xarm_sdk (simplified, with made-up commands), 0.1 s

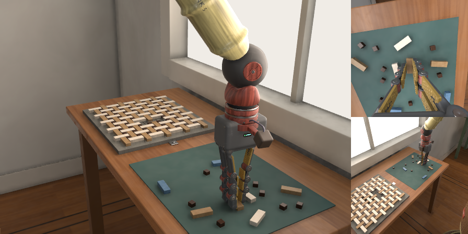R 551 -388 26, 0 0 -100, -91 42 0, 15. Camera -22 -734 469, 69 62 -38, 67 -74 0
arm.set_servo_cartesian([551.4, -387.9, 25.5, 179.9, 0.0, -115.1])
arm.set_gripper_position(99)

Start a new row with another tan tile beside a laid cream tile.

arm.set_servo_cartesian([552.7, -386.9, 37.3, 179.9, 0.0, -115.1])
arm.set_gripper_position(80)
